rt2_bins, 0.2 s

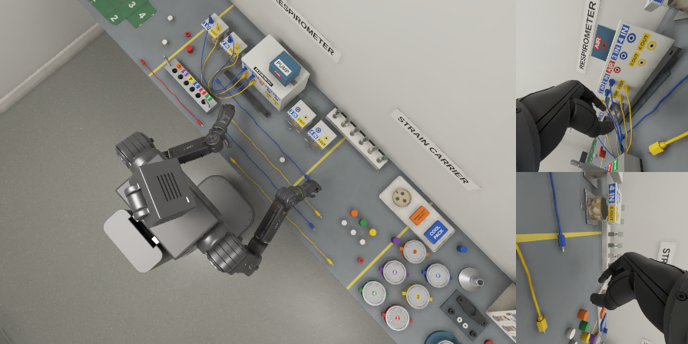R 467 -296 122, 21 -64 -74, 95 33 -2, 12, tips 12 22 104, 12 57 105, 5 36 62, -8 34 55, -18 33 49. L 441 246 120, 39 55 -73, -85 -8 -51, 13, tips 13 -22 105, 13 -57 106, 6 -36 62, -8 -34 55, -18 -33 50. Base. Camera 219 -192 1428, 9 10 -99, 73 -68 0

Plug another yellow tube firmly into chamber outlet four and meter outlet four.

0 121 113 119 122 126 111 216 128 128 128 128 128 128 128 128 128 128 128 128 128 128 128 126 130 118 142 151 129 215 128 128 128 128 128 128 128 128 128 128 128 128 128 128 128 128 128 128
